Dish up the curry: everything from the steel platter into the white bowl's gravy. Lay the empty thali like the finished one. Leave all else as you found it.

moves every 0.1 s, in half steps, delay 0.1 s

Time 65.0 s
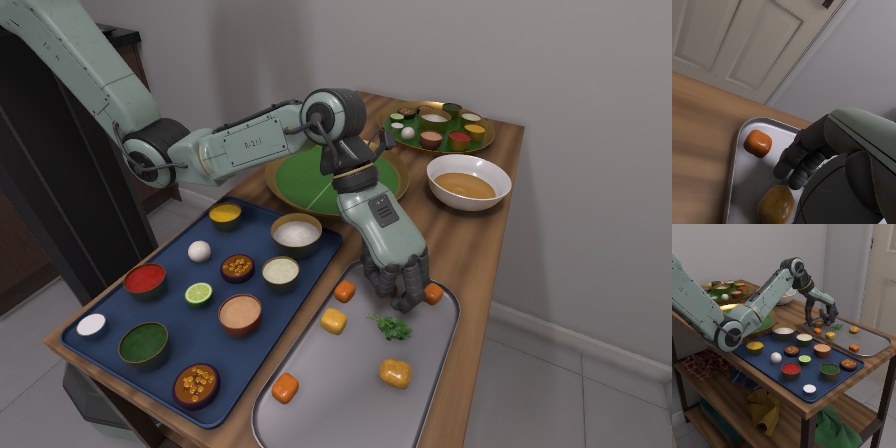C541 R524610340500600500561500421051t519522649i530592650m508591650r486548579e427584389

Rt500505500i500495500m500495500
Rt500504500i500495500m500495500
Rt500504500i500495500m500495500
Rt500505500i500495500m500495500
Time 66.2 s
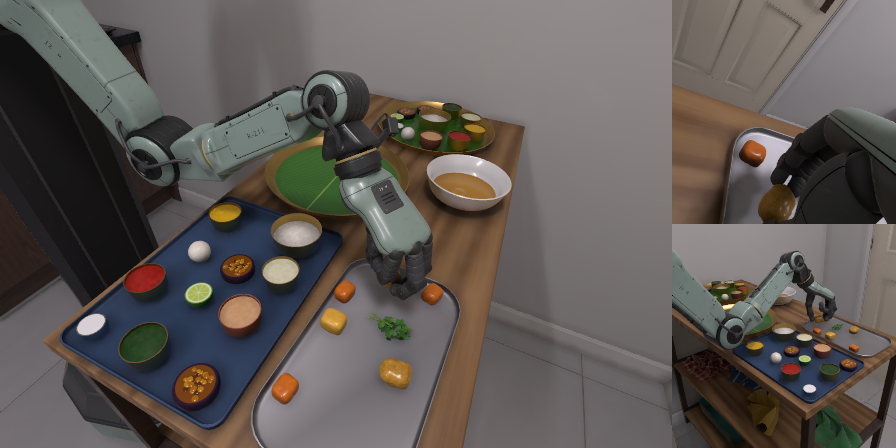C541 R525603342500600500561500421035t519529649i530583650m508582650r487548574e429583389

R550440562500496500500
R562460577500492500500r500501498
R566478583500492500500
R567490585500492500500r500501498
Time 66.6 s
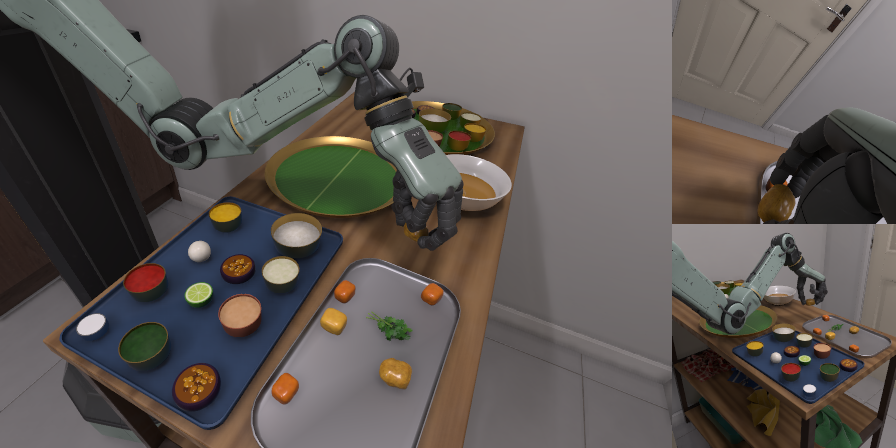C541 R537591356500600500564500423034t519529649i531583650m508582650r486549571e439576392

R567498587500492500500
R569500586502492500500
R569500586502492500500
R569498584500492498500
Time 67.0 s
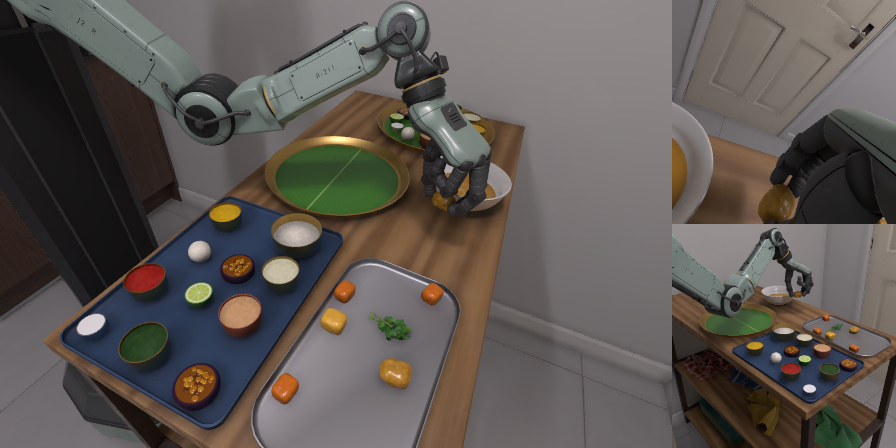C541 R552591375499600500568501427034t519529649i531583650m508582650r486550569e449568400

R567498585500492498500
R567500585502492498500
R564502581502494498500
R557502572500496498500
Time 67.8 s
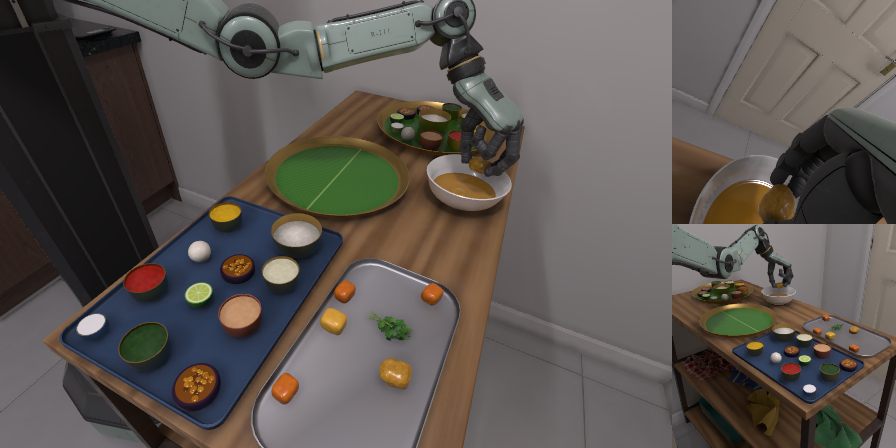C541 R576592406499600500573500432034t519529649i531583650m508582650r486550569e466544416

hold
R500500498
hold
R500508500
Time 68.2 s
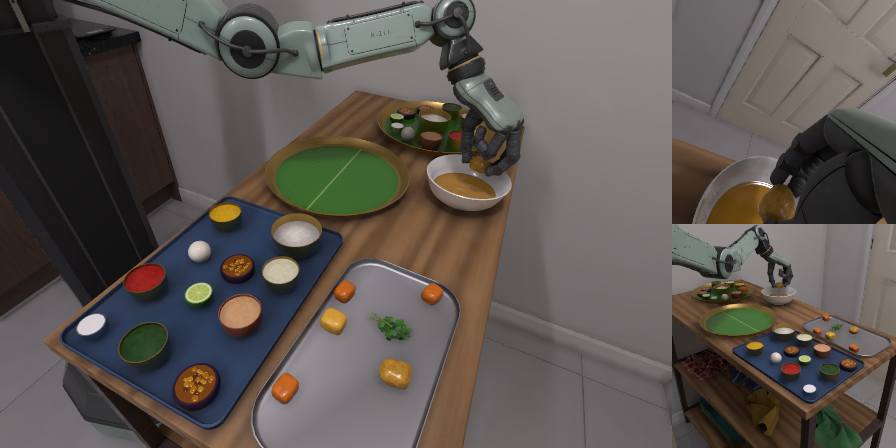C541 R576592406500600500574500432034t519529649i531583650m508582650r486550569e466544416

R500522500
R498532498
R500536498
R500534500
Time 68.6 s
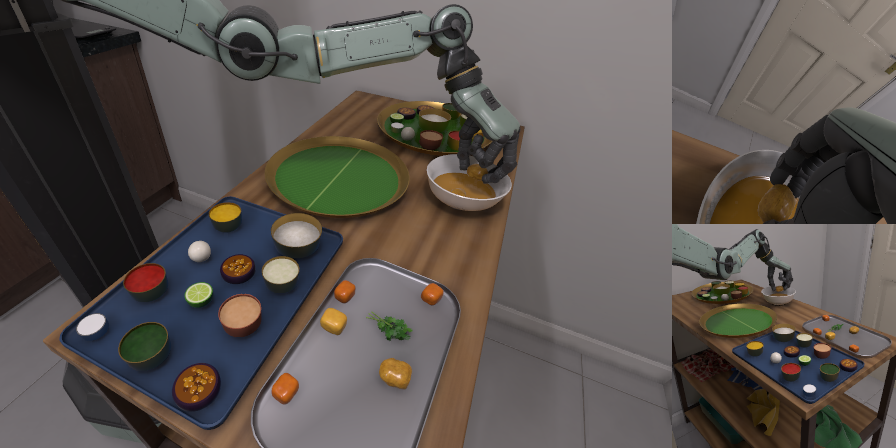C541 R576597406500600500574500432034t519529649i531583650m508582650r486550569e465545416

R500528500
R498518500
hold
R500502500
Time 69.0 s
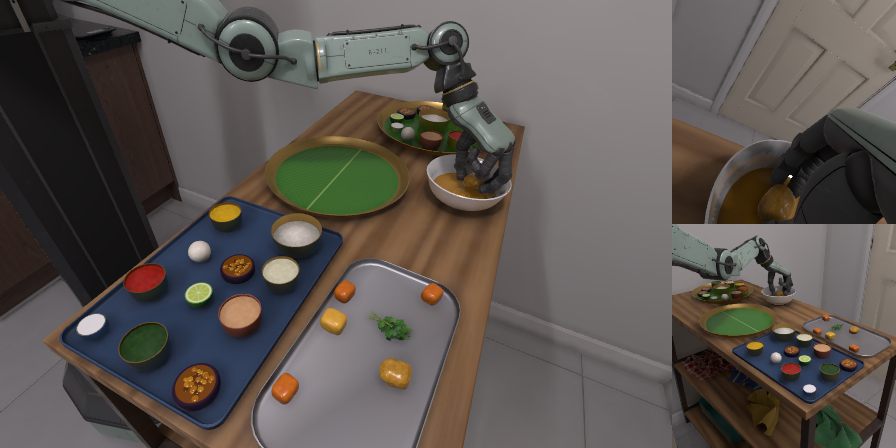C541 R576603406500600500574500432034t519529649i531583650m508582650r486550569e465545416

R500500500
hold
Rt501504499i500498499m500499499
Rt500501500i500499500m500499500
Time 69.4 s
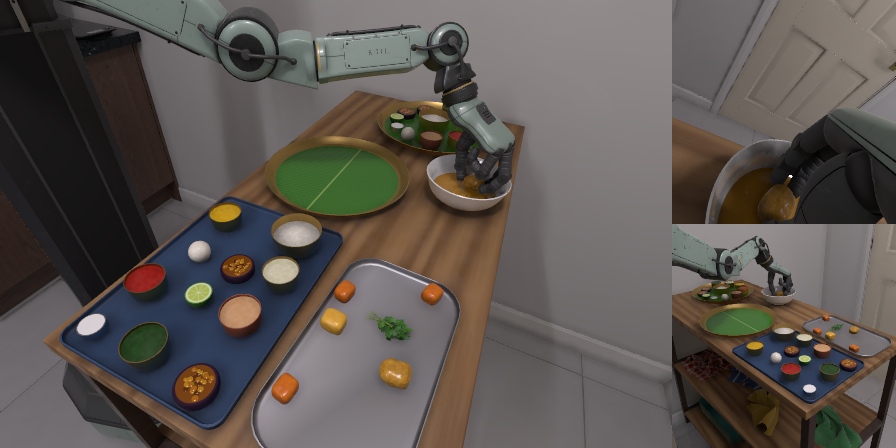C541 R576603406500600500574500432034t519529649i531583650m508582650r486550569e465545416

Rt500499500i500501500m500501500
hold
Rt500499500i500501500m500501500
Rt500499500i500502500m500502500
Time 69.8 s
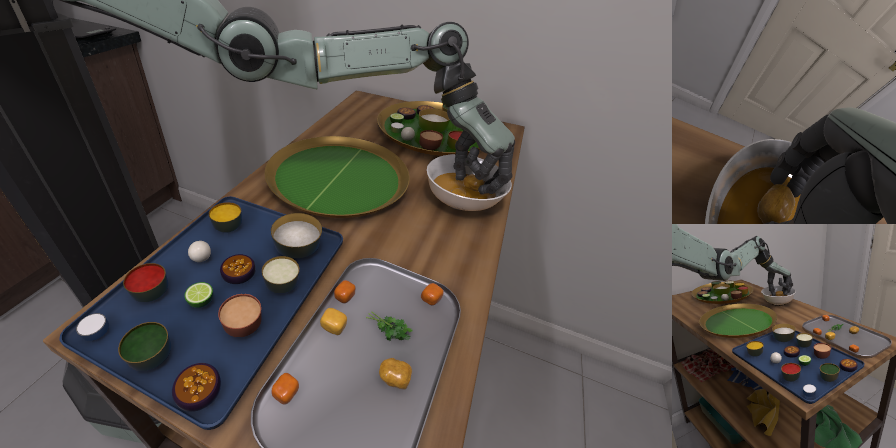C541 R576603406500600500574500432037t519527649i531584650m508583650r486550569e465545416

Rt500495500i500504500m500505500
Rt500496500m500504500r500499503
Rt500498500r500499506
Rr500499507
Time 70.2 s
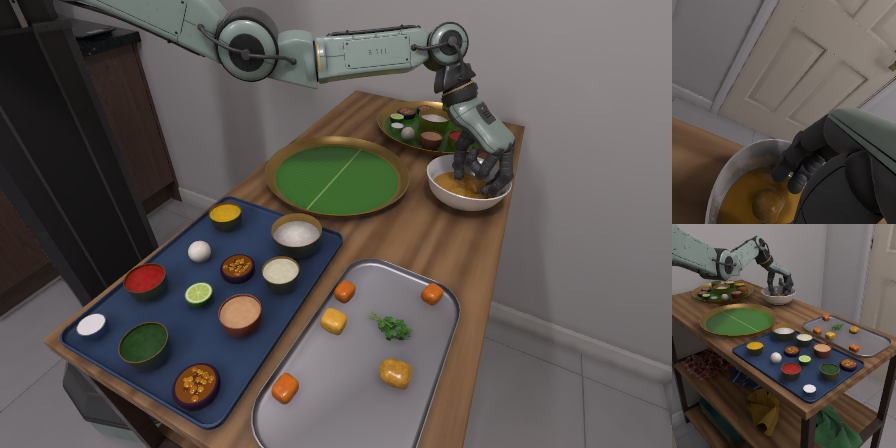C541 R576603406500600500574500432045t519523649i531588650m508588650r487550571e465545416

Rt501501500r500499506
Rr500499504
R500490498r500500503
R497472494
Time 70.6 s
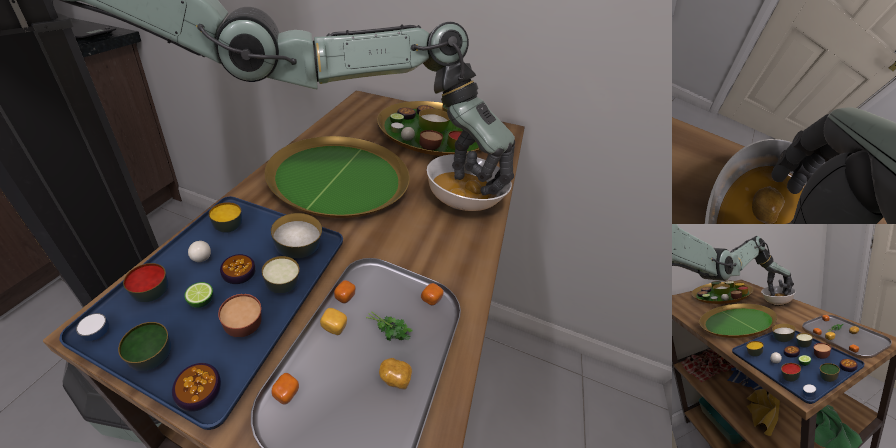C541 R576603406500600500574500432045t520524649i531588650m508588650r487548578e465545416

R490458481
R477454462
R465458442
R455470425500502500500
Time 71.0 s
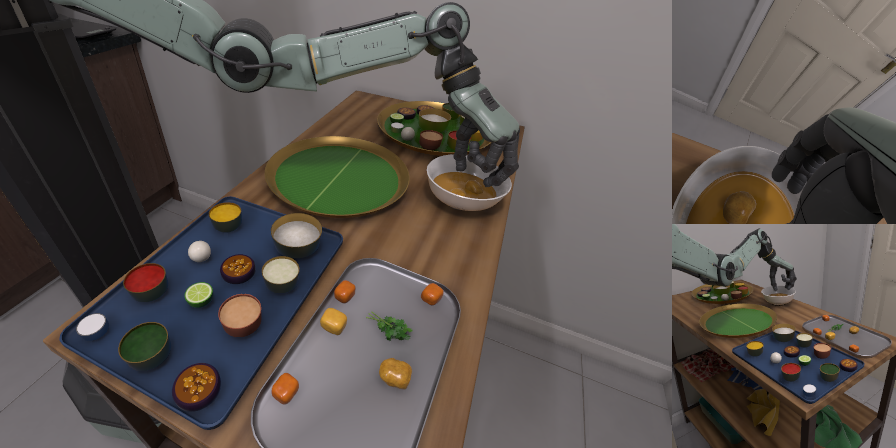C541 R573594400500600500574500432045t520524649i531588650m508588650r487549580e463549413

R450482415
R447492412
R449498411
R449500411
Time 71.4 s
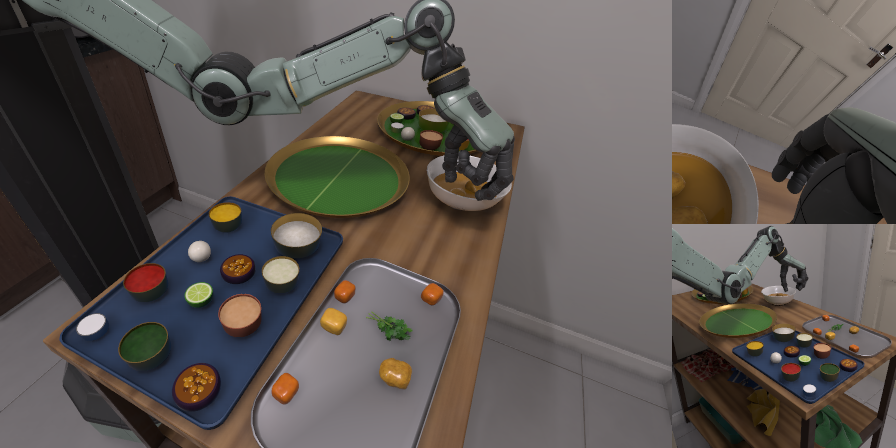C541 R562590381501600500573499432045t520524649i531588650m508588650r487549580e456560404

R447500412
R447500412
R447500412498502502500
R449502411
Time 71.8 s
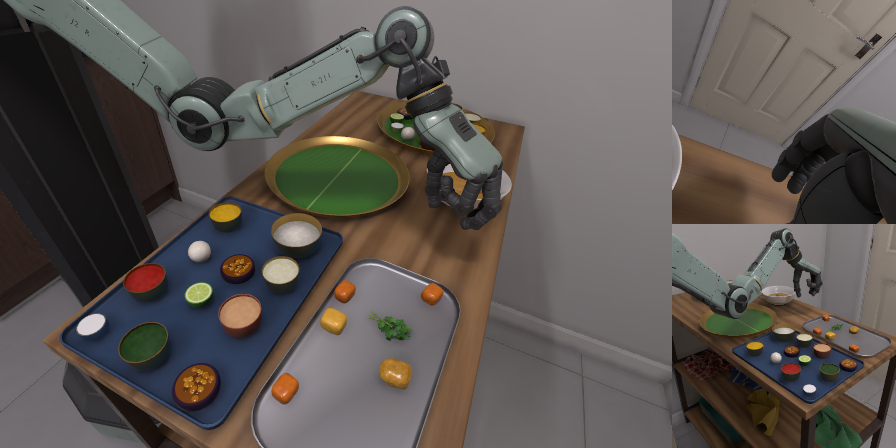C541 R550590361501600500573500432045t520524649i531588650m508588650r487549580e448568395

R451508413
R452512419
R460518434500502500500
R475524457
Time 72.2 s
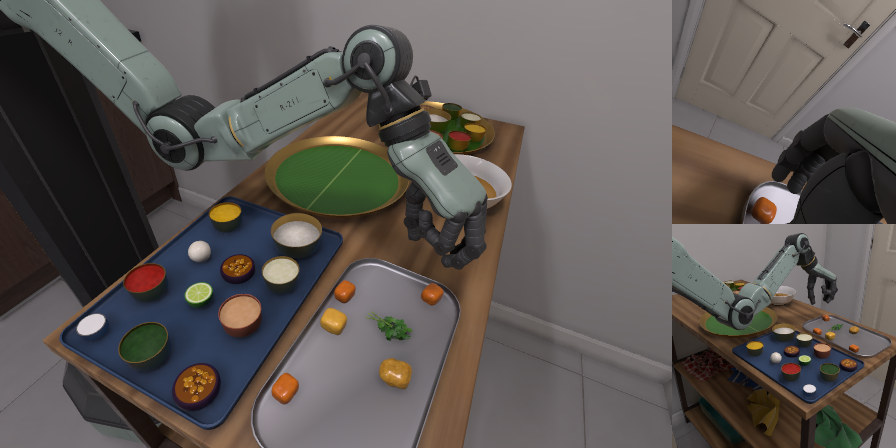C541 R539592343500600500572500431045t520524649i531588650m508588650r487549580e442572386

R487522479
R497512494
R500502498
hold
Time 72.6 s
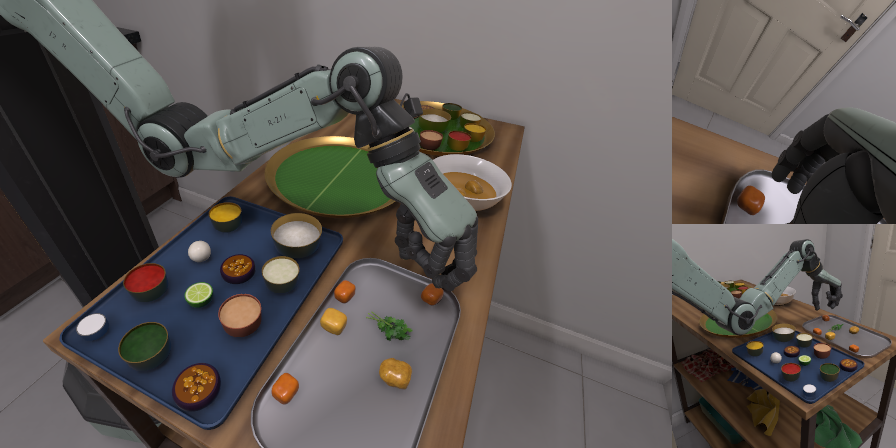C541 R537596339500600500572500431045t520524649i531588650m508588650r487549580e439575384

hold
R510508499t500502500i500499500m500499500
R520518498t500506499i499497499m500497499r500500498
R526532495500498500500t500502500i500498500m500498500r500499500
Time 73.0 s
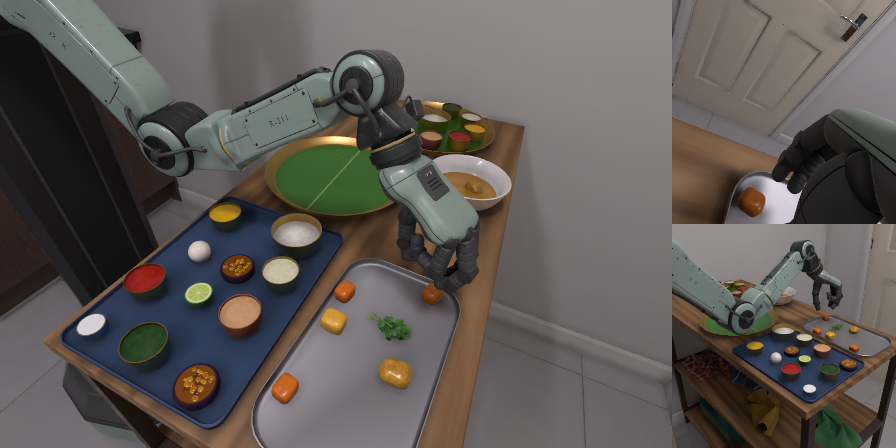C541 R538597338500600500572500431043t520525649i531588650m508587650r487549580e439574384

R524542495r500500501
R514544496r500500501
R504538500
R500530500
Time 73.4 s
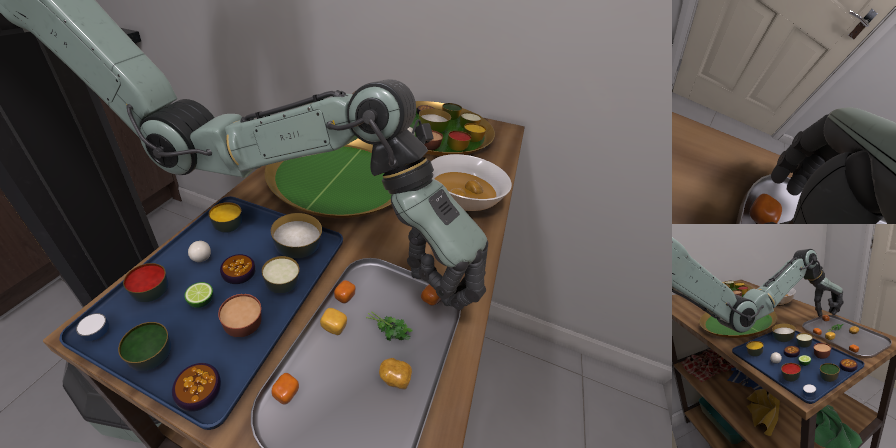C541 R542606338500600500573500431040t520527649i531586650m508586650r487548580e440573384

R500522500
R500512500
hold
hold
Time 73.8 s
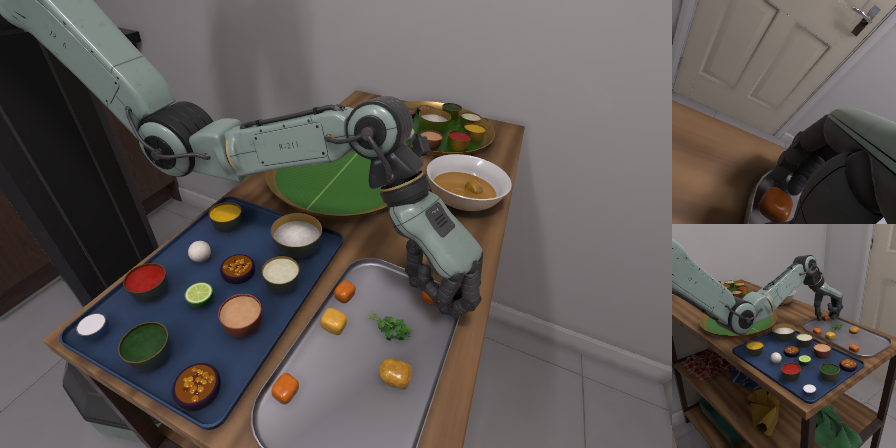C541 R542610338500600500573500431040t520527649i531586650m508586650r487548580e439574384

hold
hold
Rt500505500i500496500m500496500
Rt500506500i500494500m500495500
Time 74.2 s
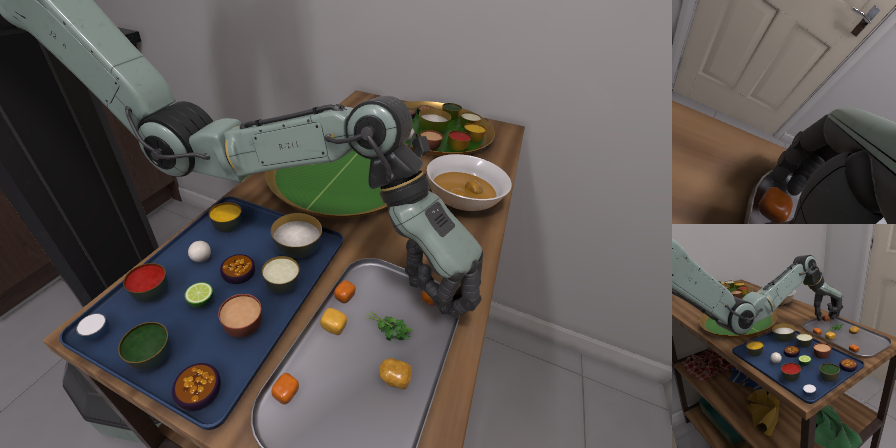C541 R542610338500600500573500431040t520527649i531586650m508586650r487548580e439574384

Rt500506500i500494500m500495500
Rt500506500i500494500m500495500
Rt500505500i500494500m500495500
Rt500505500i500494500m501495500
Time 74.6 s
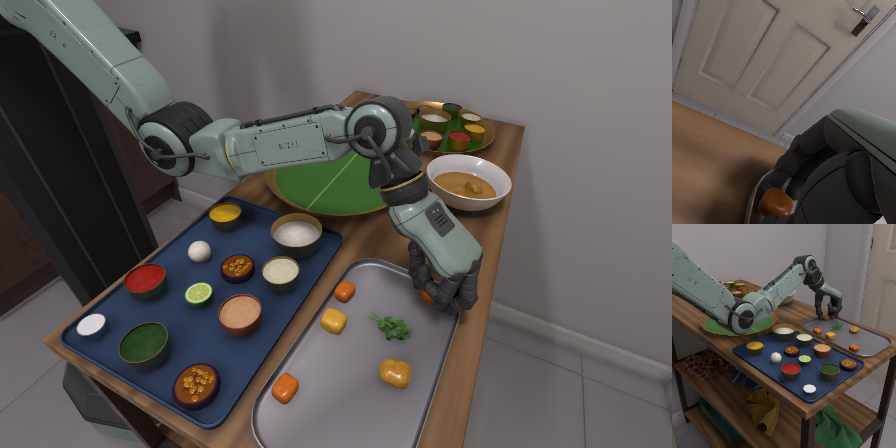C541 R542610338500600500573500431025t520535649i531578650m508579650r487548580e439574384

Rt500500499i500499500m501495500
Rt500504499i499497499m500499499
Rt500508498i499496499m499498499r500500498
Rt500510498i499496499r500500496
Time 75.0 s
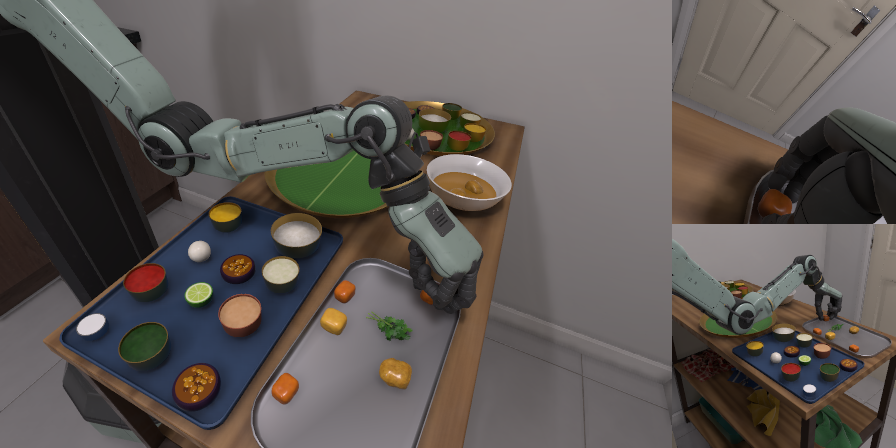C541 R542610338500600500573500431022t520535649i531576650m508576650r487548580e439574384

R500488502t501508498m500497499
R500470502r500500496
R506448515500496500500r500500497
R512430537502492500500i500495499r500500497
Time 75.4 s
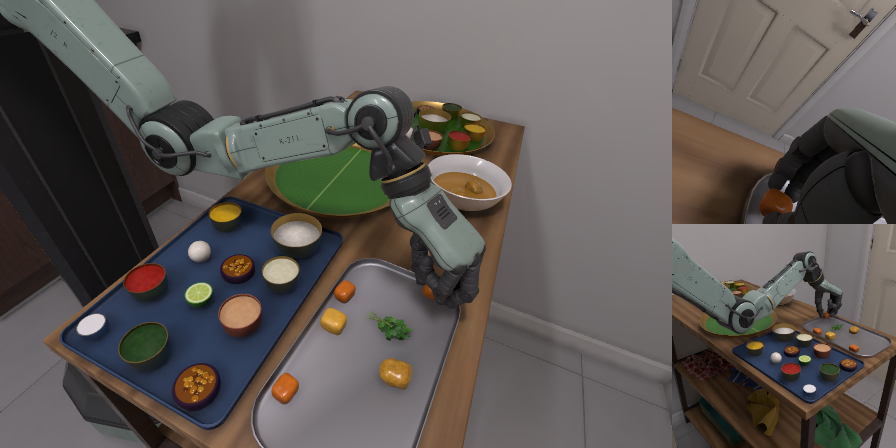C541 R542605338500600500573499431020t519537649i531576650m508576650r487549575e439574384

R519432558502484500500r500501497
R525448576500472502500
R528468585500464502500r500501498
R531484589500462500500
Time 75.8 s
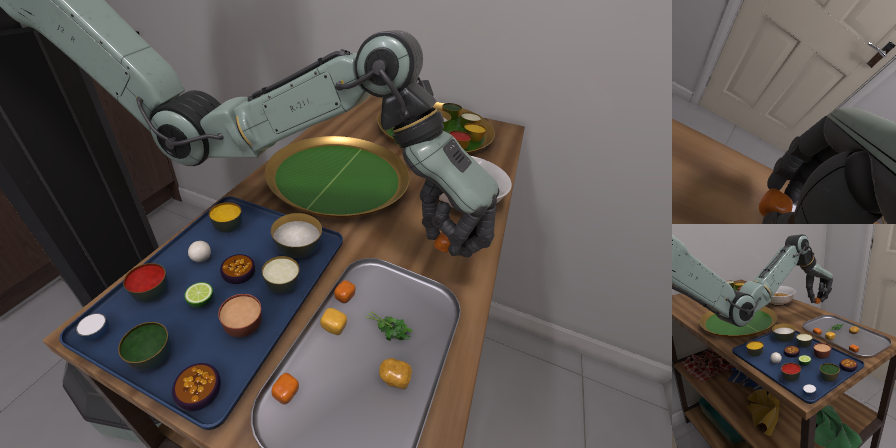C541 R547592352500600500583500444020t519537649i531575651m508576650r487549571e444571387

R531494591500464500500r500501498
R531496591502464500500
R531498591502464500500
R529500591502464500500
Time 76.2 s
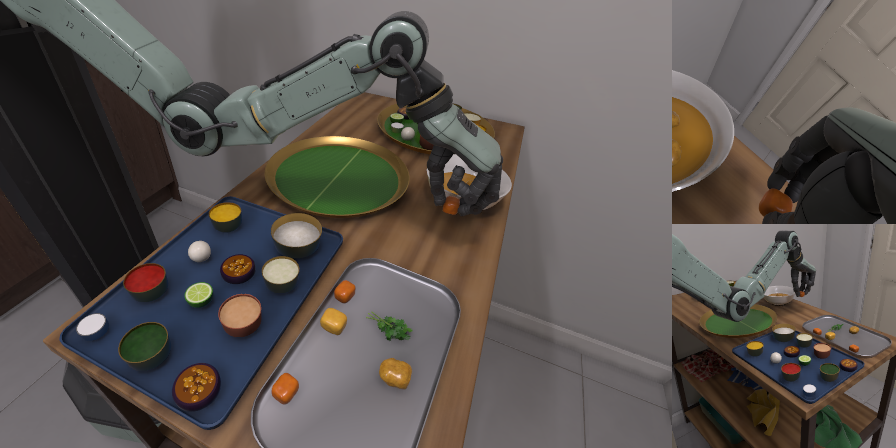C541 R554590373500600500595500470020t519537649i531575651m508576650r486551569e447569392

R529500589502464500500
R531500591502462500500
R531500591502464498500
R529502589502470498500
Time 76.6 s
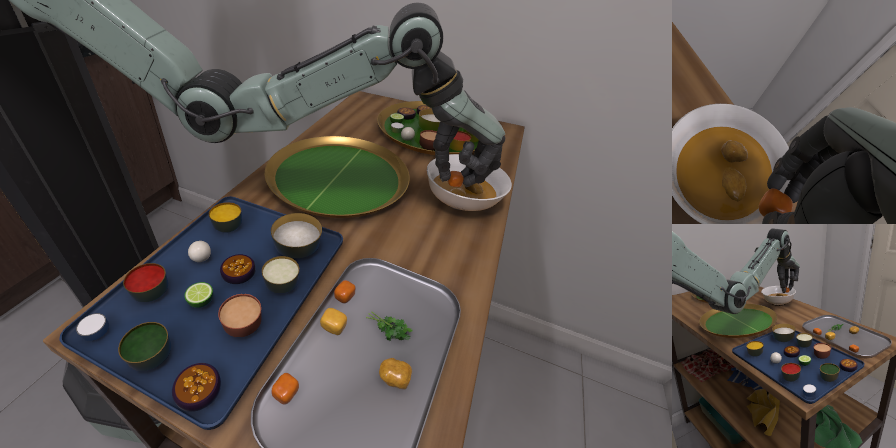C541 R561591393499600500600501498020t519537649i531575651m508576650r486551569e451565398

R525504578502478500500
R519506556
R512506533
R504504514500500498500
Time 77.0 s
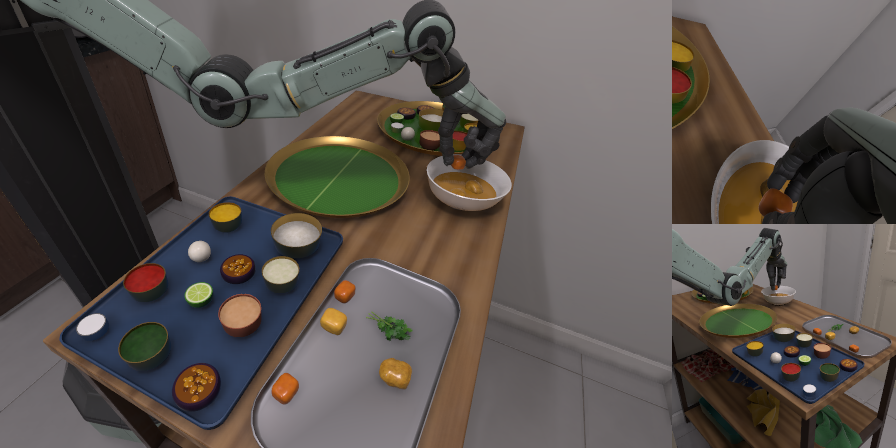C541 R566592408499600501599501511020t519537649i531575651m508576650r486551569e455561403

hold
hold
hold
R500514498
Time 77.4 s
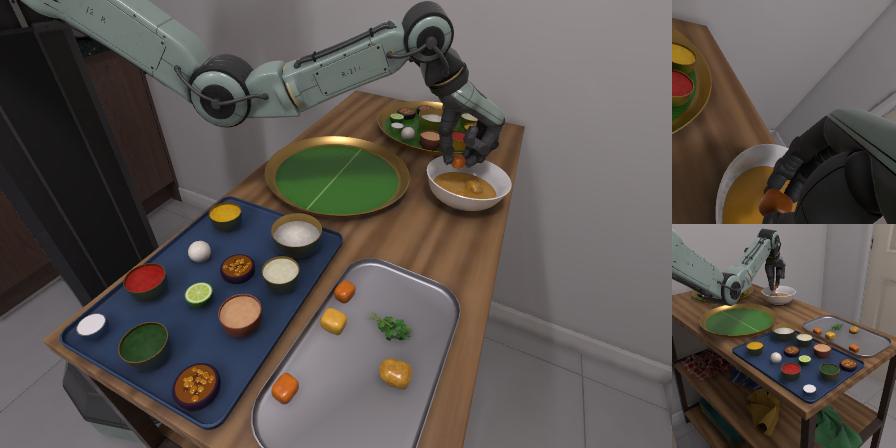C541 R566592409500600500599500512020t519537649i531575651m508576650r486551569e455561404

R500530498
R500540500t502507498
R500540500
R500534500
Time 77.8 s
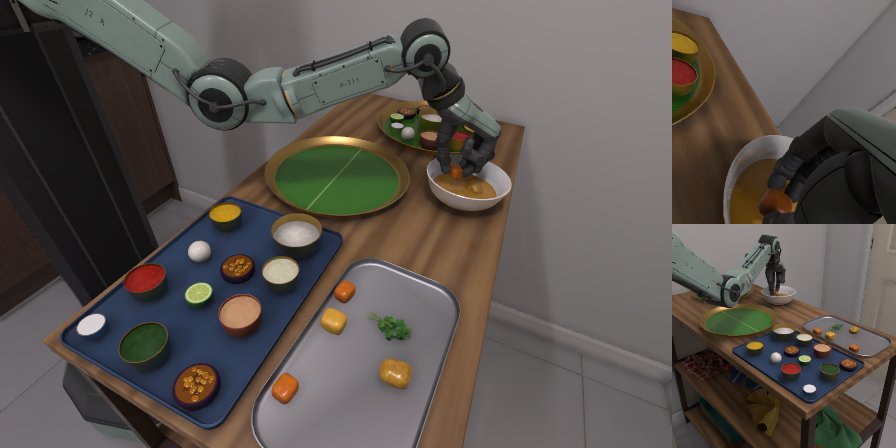C541 R566599409500600500599500512020t520537649i531576651m508576650r486551569e454563404

R498524500
R498512500
hold
R500500500
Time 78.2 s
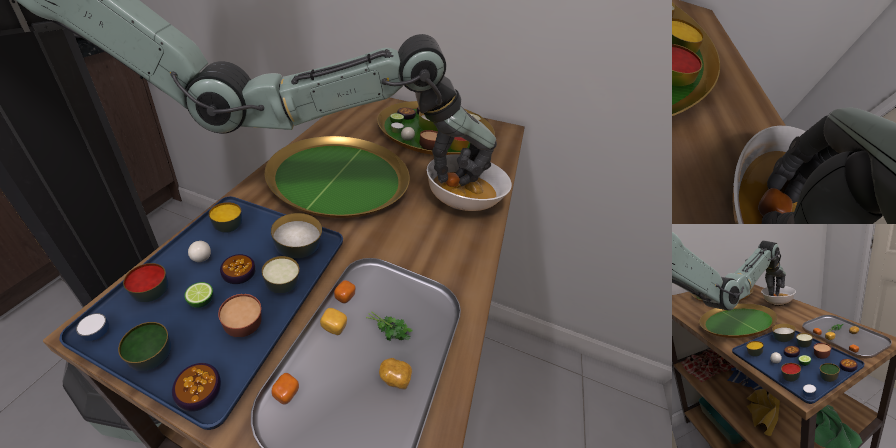C541 R566603409500600500599500512020t520537648i531576651m508576650r486551569e453564404

hold
Rt501505499i499496499
Rt500502500i500499500m500499500
Rt500499500i500501500m500501500
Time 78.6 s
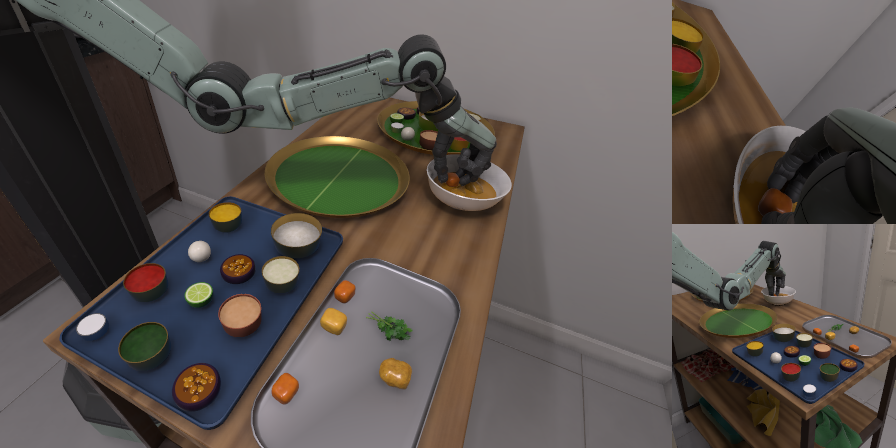C541 R566603409500600500599500512020t520536649i531576651m508576650r486551569e453564404

hold
Rt500499500i500501500m500501500
Ri500501500m500501500
Rt500497500i500503500m500503500
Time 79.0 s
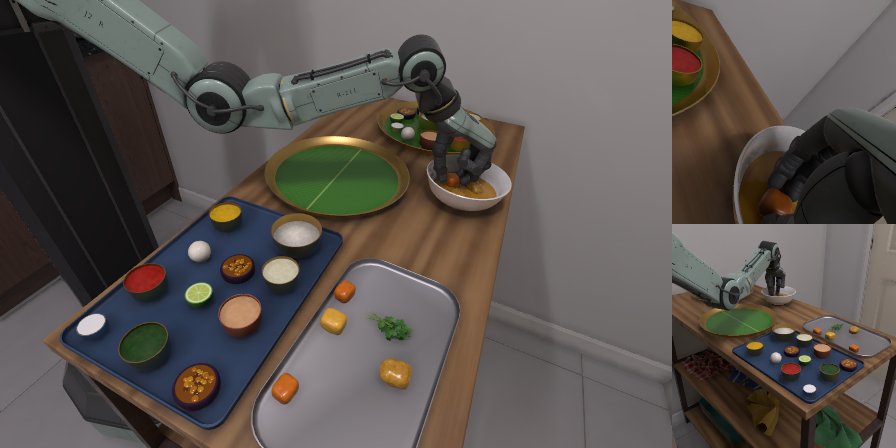C541 R566603409500600500599500512024t520534649i532577651m508577650r486551569e453564404

Rt500494500i500507500m500506500r500499503
Rt500495500r500499506
Rt500498500i499503499m500505500r500499507
Rm500504500r500499506
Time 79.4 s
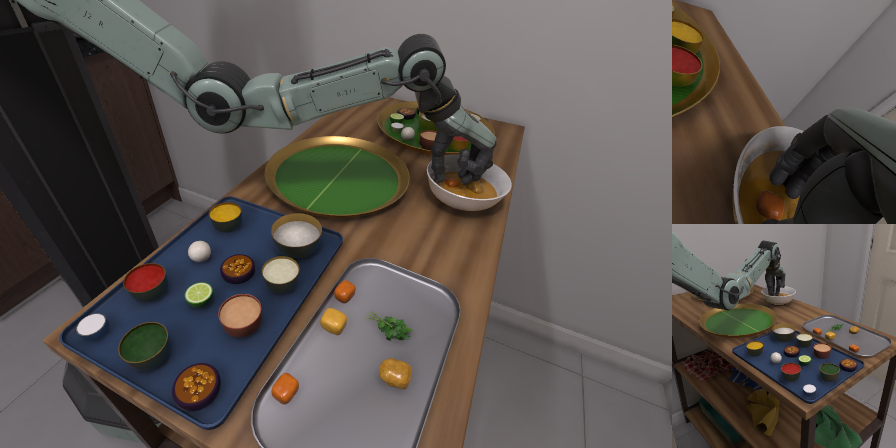C541 R566603409500600500599500512034t520529649i531584651m508581650r487549574e453564404

Rr500499504
Rr500499503
hold
R500498498r500500501
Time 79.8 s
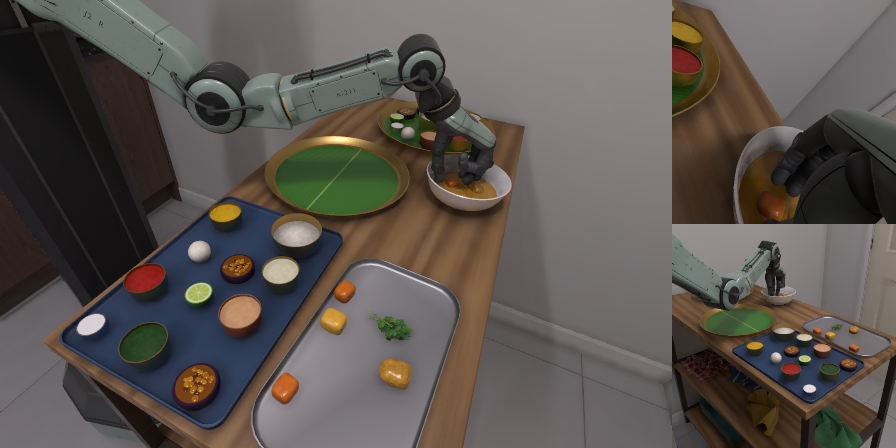C541 R566603409500600500599500512035t520530649i531583650m508583649r487548579e453564404

R500482496
R497464488
R486450465m500499500
R475450441500498502500i500499500
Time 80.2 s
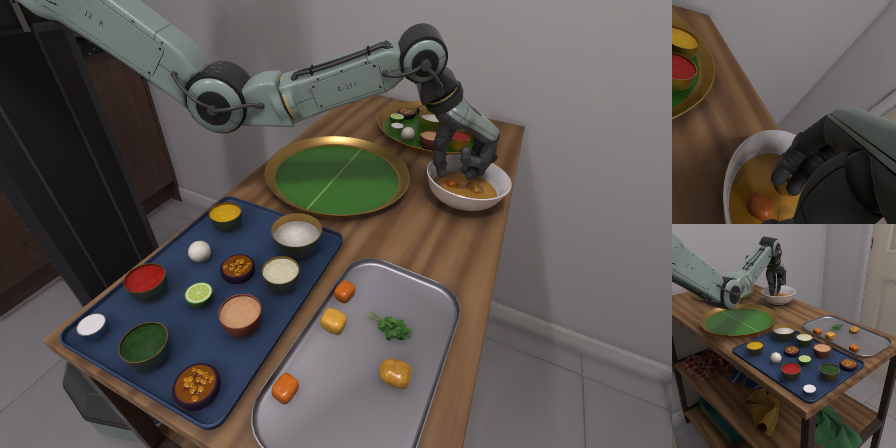C541 R565598407500600500599500512036t520530649i531583650m508585650r487548580e453564404

R466462419500494502500
R462476406500490500500m500499500
R460490402500488500500
R460496402500486502500
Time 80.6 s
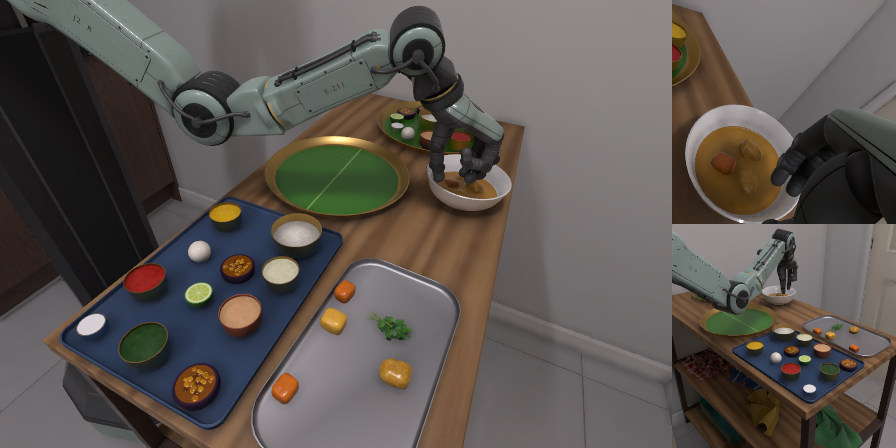C541 R558590389501600500599499517034t520530649i531583650m508583650r487548580e451565395

R460500400500486502500
R460498400500488500500
R460500400500488502500
R460500402500486502500
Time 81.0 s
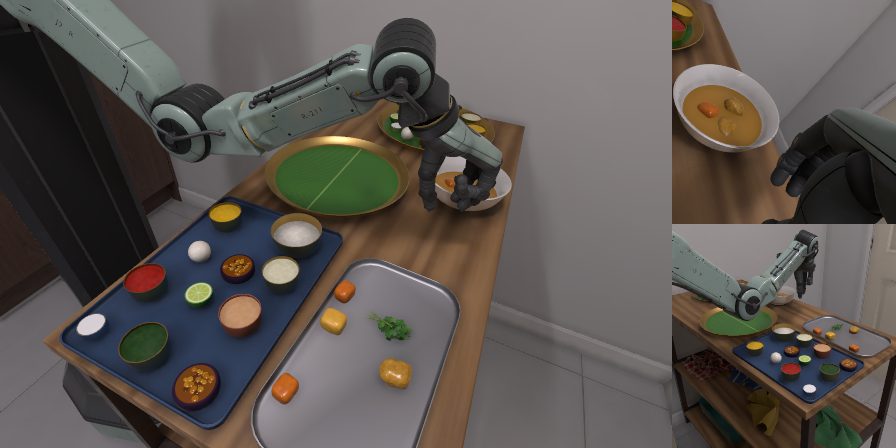C541 R549590367501600500596499527034t520530649i531583650m508583650r487548580e447566383

R460500402500486500500
R460500400500488500500
R460498400500488500500
R460500402500488502500
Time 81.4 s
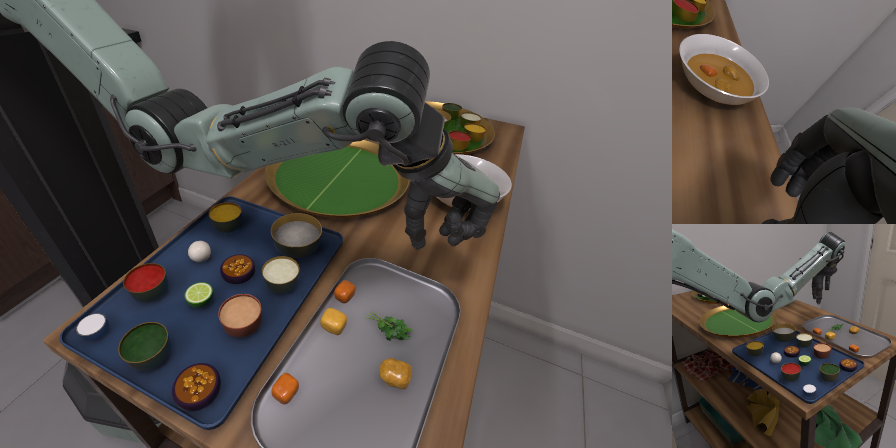C541 R540590344500600500593499537034t520530649i531583650m508583650r487548580e444564370

R460500402498488502500
R460500402498486500500
R460500402500486500500
R460502402500488500500
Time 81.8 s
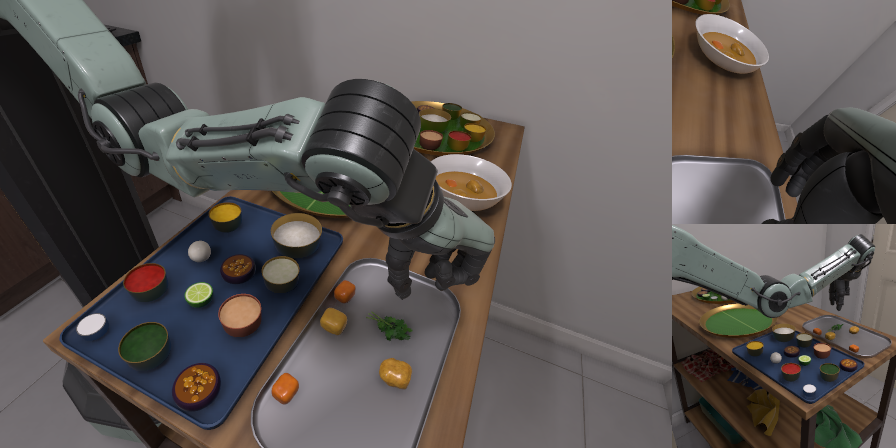C541 R531590323500600500589500546034t520530649i531583650m508583650r487548580e441557357

R462508406500492500500
R465514414498494500500
R474520439498496500500
R486524467
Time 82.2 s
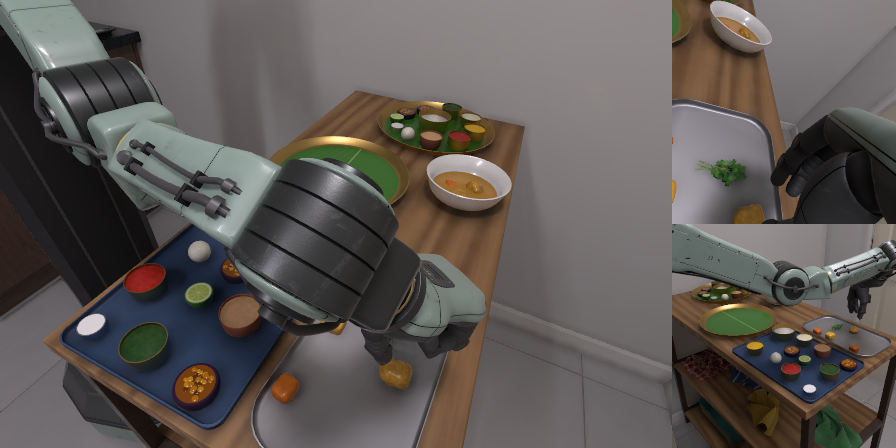C541 R522593303500600500586500552034t520530649i531582650m508583650r487548580e439545344

R494516487
hold
hold
hold
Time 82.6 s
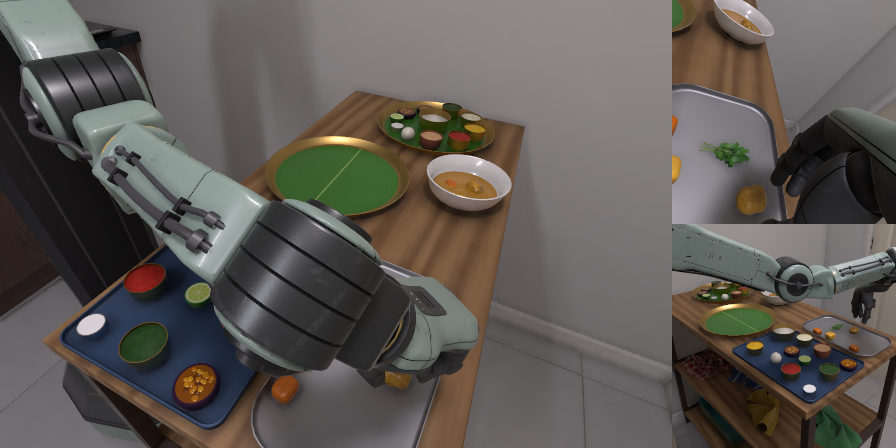C541 R521596300500600500585500552034t520530649i531582650m508583650r487548580e438542341

R505508509t500498500i500502500m500502500
R510514517t500495500i500506500m500505500
R510518519t500491500i500509500m500508500
R508520517
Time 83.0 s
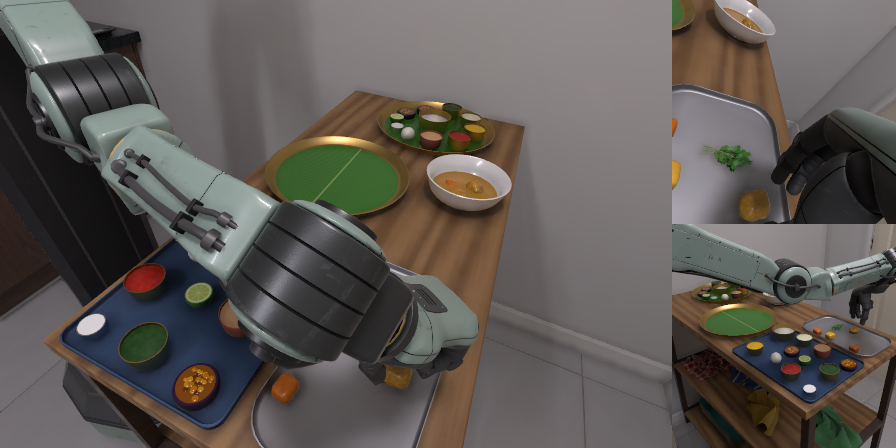C541 R523598302500600500585500552041t520526649i531587650m508587650r487548580e439544342

R506524515
R505526511
R505530505
R502532502
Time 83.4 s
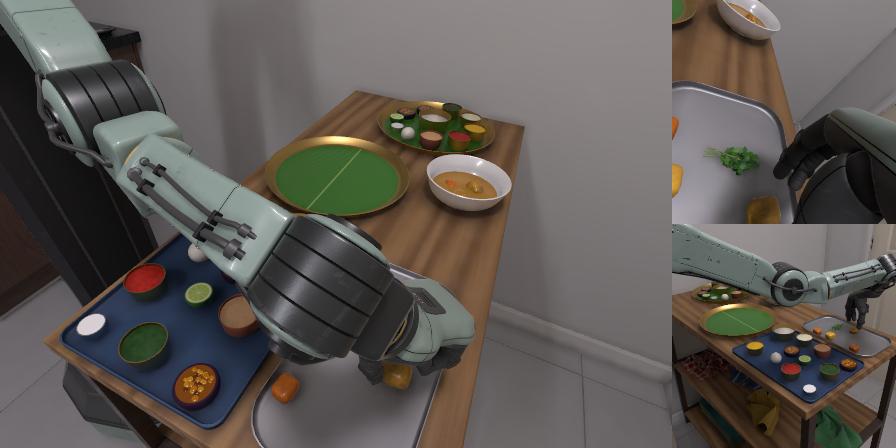C541 R524603305500600500585500552052t520521649i531592650m508591650r487548580e439546345

R500530500
R498526500
R498516500
hold
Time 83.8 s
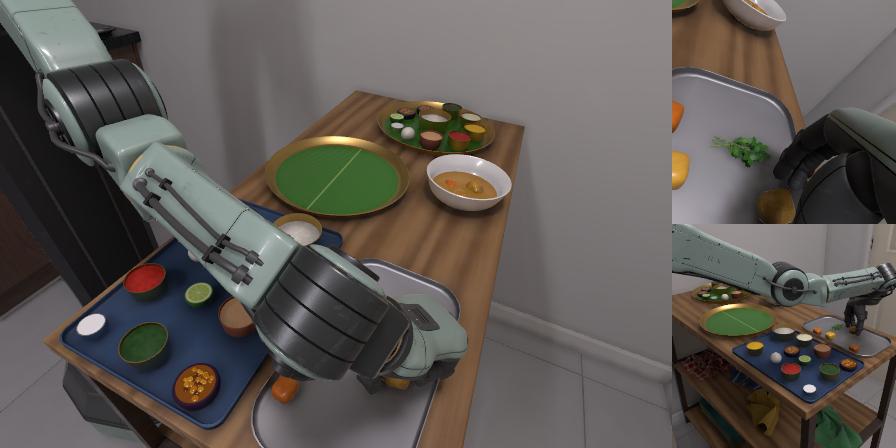C541 R524610305500600500585500552052t520521649i531592650m508591650r487548580e439546345

hold
hold
Rt500505500i500497500m500497500
Rt500506500i500495500m500495500
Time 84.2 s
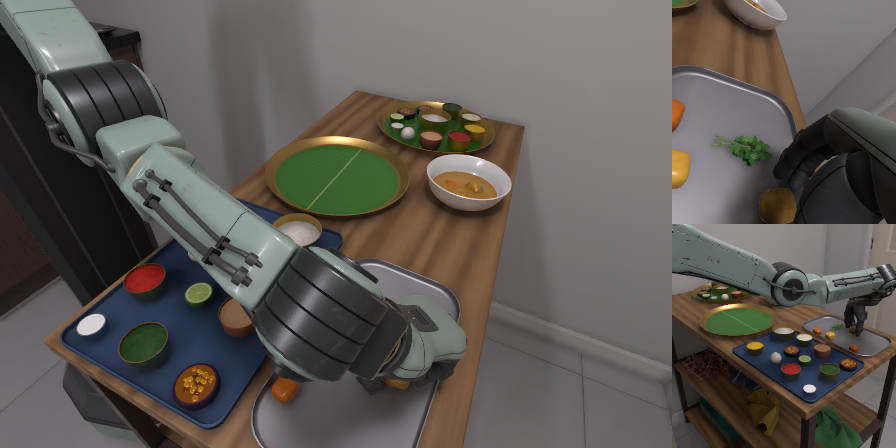C541 R524610305500600500585500552052t520521649i531592650m508591650r487548580e439546345

Rt500506500
Rt500505500i500495500m500495500
Rt500504500i500495500m500495500
Rt500504500i500495500m500495500
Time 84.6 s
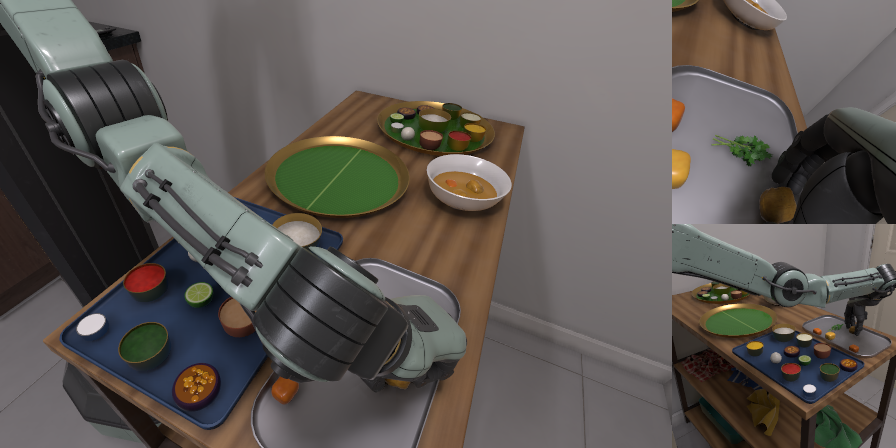C541 R524610305500600500585500552039t520528649i531585650m508585650r487548580e439546345

Rt499499500i500495500m500501500
Ri500495500
Ri500495500
Ri500495500
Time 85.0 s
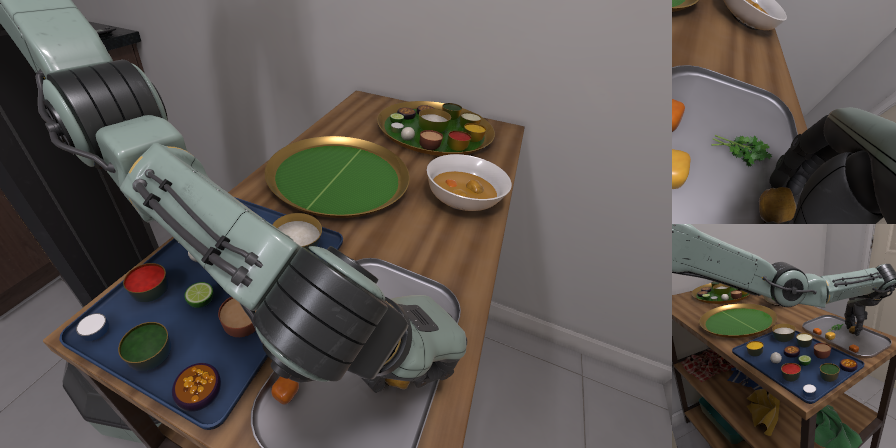C541 R524610305500600500585500552036t519527649i531579650m508585650r487548580e439546345

Rt500502500i500499500m500499500
Rt501507499i500499499m500497499r500500499
Ri500500499m500498499r500500497
Ri500498499m500498499r500500496
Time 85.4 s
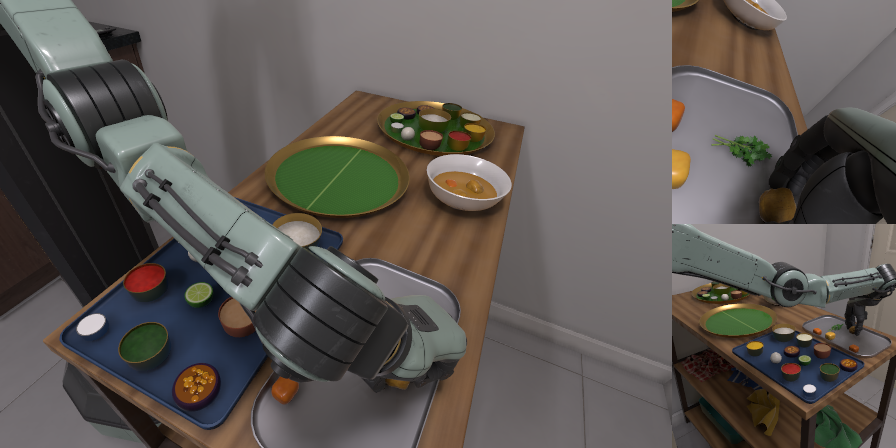C541 R524610305500600500585500552034t519528649i531578650m508584650r487548579e439546345

R500490500t500504499m500498500r500500496
R502472502i499497500r500501497
R505452511r500501498
R510434529t500505499r500501498
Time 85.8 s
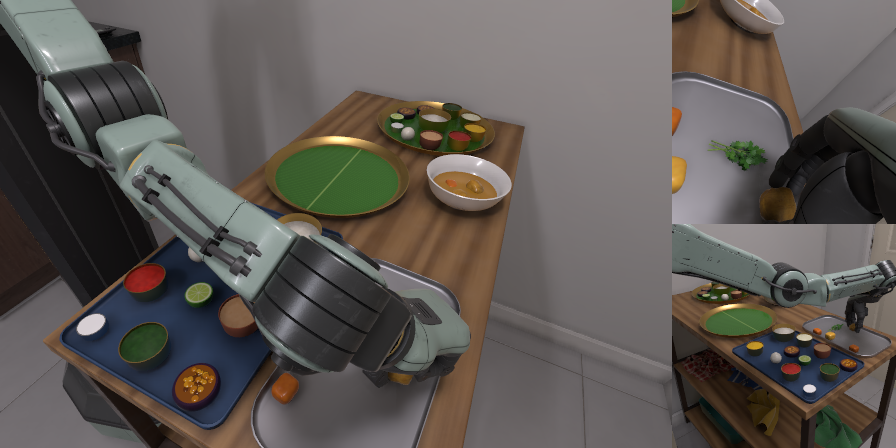C541 R524605306500600500585500552033t519529649i531578650m508584650r487549574e439547345

R518434550500496500500i500497499m500498499
R527448571500492500500t500506499m500497499r500501498
R533464587502490502500i500496499r500501498
R535482592502490502500t500507499r500501498
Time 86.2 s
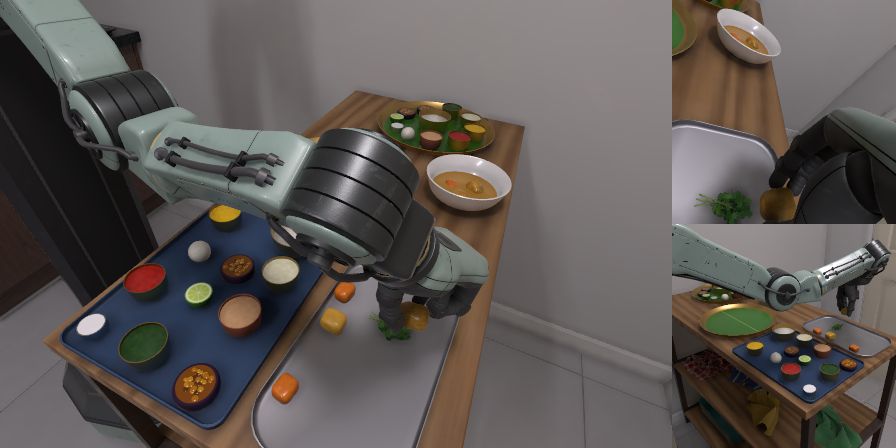C541 R529592318501600499583500555033t519529648i531577650m508584650r487550572e441551350

R536492594500490500500r500500498
R536496596500490500500t501505500i499498500m500498500r500500499
R536500596502490500500r500500501
R536500594502488500500
